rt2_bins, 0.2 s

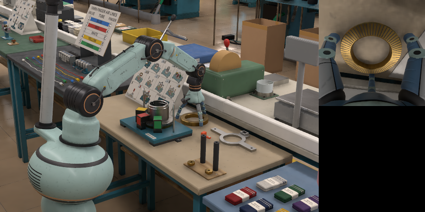R 623 79 17, 0 0 -100, 32 95 1, 142, tips 0 -85 145, 73 42 145, -73 42 145. Base. Camera -891 -1615 937, 57 74 -35, 79 -61 0

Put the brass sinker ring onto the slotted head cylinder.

0 128 128 128 128 128 128 0 128 131 129 126 127 129 130 127 129 128 128 128
